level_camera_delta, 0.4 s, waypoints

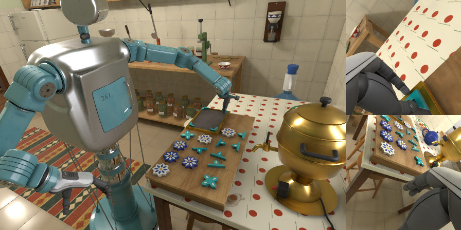R -289 498 411, 0 100 0, 88 0 48, 96, tips 15 -12 123, 21 106 124, 4 106 125. L 264 594 1097, -9 99 7, -44 2 -90, 6, tips 15 -32 125, 15 -62 126, 6 -44 72. Base. Camera 694, -4 48 87, 100 8 0

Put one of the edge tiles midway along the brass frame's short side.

Rt500500500i500500500 L488476477500510500511t501508499i500492499m500500503 B500500500
